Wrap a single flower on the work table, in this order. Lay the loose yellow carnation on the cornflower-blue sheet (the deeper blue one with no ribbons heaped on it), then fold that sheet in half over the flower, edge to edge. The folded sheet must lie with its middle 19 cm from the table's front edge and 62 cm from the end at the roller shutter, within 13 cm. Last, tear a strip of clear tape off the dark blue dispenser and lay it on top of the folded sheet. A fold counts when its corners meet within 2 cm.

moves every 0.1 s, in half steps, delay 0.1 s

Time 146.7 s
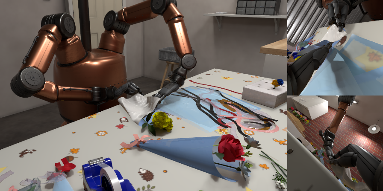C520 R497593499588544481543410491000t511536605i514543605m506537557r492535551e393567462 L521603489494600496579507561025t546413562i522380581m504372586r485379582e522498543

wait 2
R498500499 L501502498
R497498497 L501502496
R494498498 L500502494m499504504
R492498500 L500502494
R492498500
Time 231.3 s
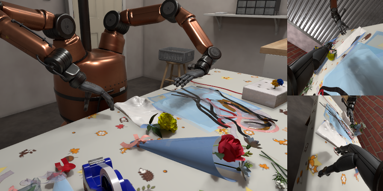C520 R456589453505600501599495514081t518492604i518589604m503590605r489593601e367503460 L543584486472591470562541567025t546413562i522380581m504371586r486378582e534505558

R505498497499502498500t495498499
R514498487500508492500
R526496474502514486500
R538494461501520480500e513508491
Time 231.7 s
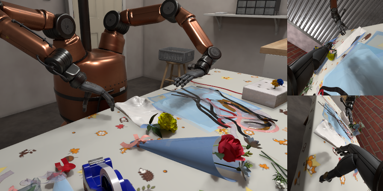C520 R459589451509600501599491510081t513489603i518589604m503590605r489591602e367505459 L543584486472591470562541567025t546413562i522380581m504371586r486378582e534505558

R548490445499528473500
R551486429496534468500
R549484412495540465500
R543482398494546463500e527514485
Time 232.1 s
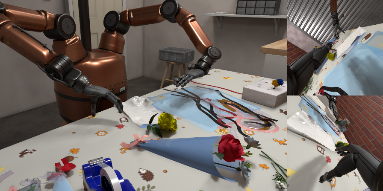C520 R469587440527596497596473492081t512489603i518589604m503590605r489591602e371506457 L543584486472591470562541567025t546413562i522380581m504371586r486378582e534505558

R531478386490548462500e527522485
R517476378485552463500e533518484
R505472377481552464500e535516485
R490472379478552467500e535514487
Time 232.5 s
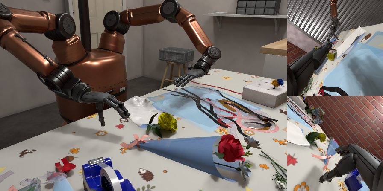C520 R477581411549582472572443460081t513489603i518589604m503590605r489591602e379511453 L543584486472591470562541567025t546413562i522380581m504371586r486378582e534505558

R477470388477552471500e537514487
R469470402476548475500e534516489
R464472420477542479500e527518491
R462472436478536483500e525514492
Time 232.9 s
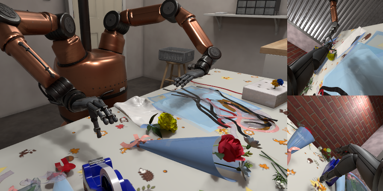C520 R471574386549564441541423451081t513489603i518589604m503590605r489591602e386514450 L543584486472591470562541567025t546413562i522380581m504371586r486378582e534505558

R468476452481530486500e524506494
R474482466486522490500e520506495
R483488481491514495500
R492492492494508498500
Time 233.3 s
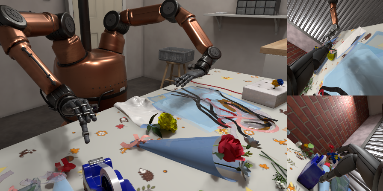C520 R465569377542552426525415454081t513489603i518589604m503590605r489591602e390515449 L543584486472591470562541567025t546413562i522380581m504371586r486378582e534505558

hold
hold
hold
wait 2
R508514488t500515502i500491501m500490501r500490500
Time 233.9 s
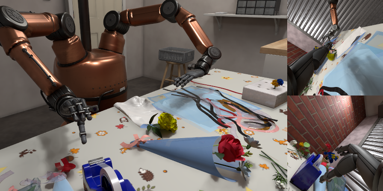C520 R464568375539550423523413456081t513489603i518589604m503590605r489591602e390516449 L543584486472591470562541567025t546413562i522380581m504371586r486378582e534505558

R513528477t500517502i500488501m500487501r500488500
R514532473t500515501i500488500m500488500r500489499
R515528475t500510500i500490500m500489500r500489500
R512520480t500510500i500489500m500489500r500488500
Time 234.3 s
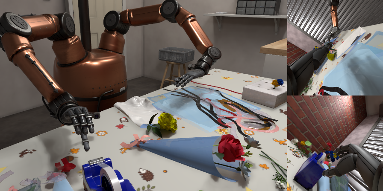C520 R466574370540550423523413456058t513506605i518575605m503576606r489578602e395523448 L543584486472591470562541567025t546413562i522380581m504371586r486378582e534505558

R508516486t500511500i500488500m500488500r500488500
R504508493t500501500i500499500m500498500r500494500
Rt500504499i500499499m500499499r500494500
Ri500496500m500495500r500495500
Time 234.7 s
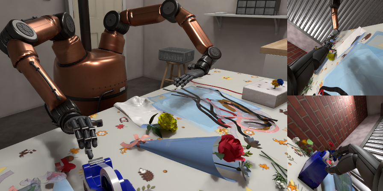C520 R468577368540550423523413456040t513514605i518566606m503567606r489565602e397526448 L543584486472591470562541567025t546413562i522380581m504371586r486378582e534505558

Rt500504500i500495500m500495500
Ri500496500m500495500
Rt500504500m500499500
R501500496t500502500i500498500m500499500
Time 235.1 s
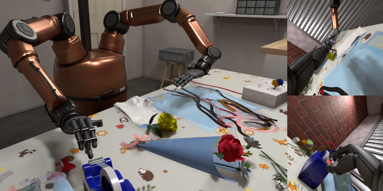C520 R468577368539550423523413456031t513518605i518561605m503561605r489561602e397526448 L543584486472591470562541567025t546413562i522380581m504371586r486378582e534505558

R502502492t500499500i500499500
R503504490t500499500
R503502490t500499500
R505500491
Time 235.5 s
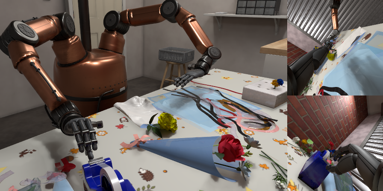C520 R468578366539550423523413456030t513518604i518560605m503561605r489561602e398527448 L543584486472591470562541567025t546413562i522380581m504371586r486378582e534505558

R505500489
R505500489
R505500491
R504498493
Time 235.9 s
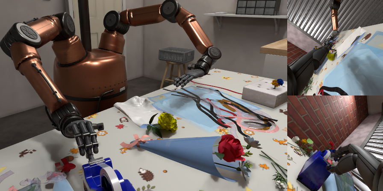C520 R469578364540550423523413456030t512518604i518560605m503561605r489561602e400528448 L543584486472591470562541567025t546413562i522380581m504371586r486378582e534505558

R505498491
R505498491
R499498502
hold
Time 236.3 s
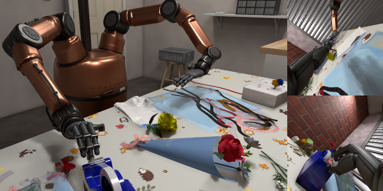C520 R470577362539550423523413455031t512517605i518560605m503561605r489561602e401529448 L543584487472591470562541567025t546413562i522380581m504371586r486378582e534505558

hold
R500500500
hold
hold
R500492500
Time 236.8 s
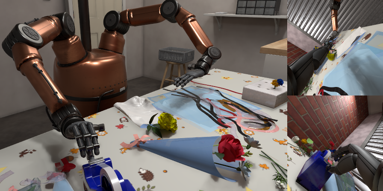C520 R470578363539550423523413456030t512518604i518560605m503561605r489561602e401529448 L543584486472591470562541567025t546413562i522380581m504371586r486378582e534505558

R500484500
R500482500t501501500
R500482500
R500482500
